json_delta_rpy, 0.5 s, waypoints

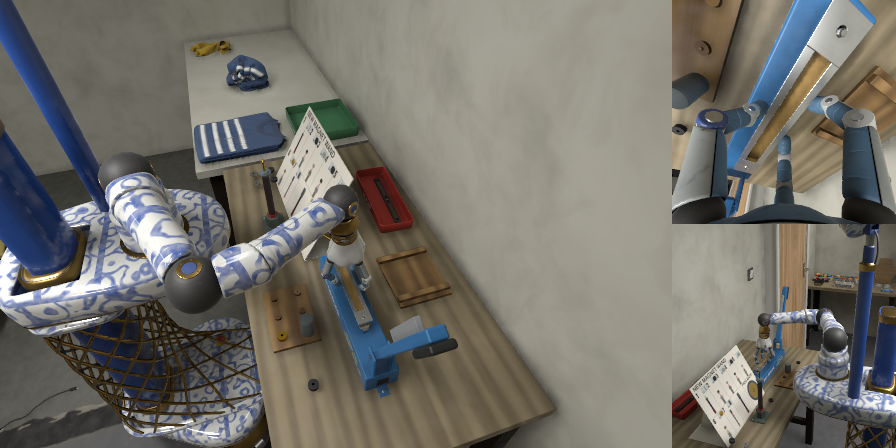R 492 -193 859, 6 -2 -100, 100 1 6, 54, tips 0 -29 146, 32 20 148, -33 20 148. Base. Camera 294 -781 1642, 20 70 -69, 95 -30 -2

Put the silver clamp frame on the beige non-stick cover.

{"arm": {"position": {"x": 0.5, "y": -1.0, "z": -6.4}, "grip": 0.42, "thumb": {"thumb_x": 0.0, "thumb_y": -6.7, "thumb_z": -0.2}, "index": {"index_x": 6.0, "index_y": 4.1, "index_z": 0.0}, "middle": {"middle_x": -5.9, "middle_y": 4.1, "middle_z": 0.0}}, "base": {"forward": -0.2, "left": 0.1, "turn_left": 0.0}}
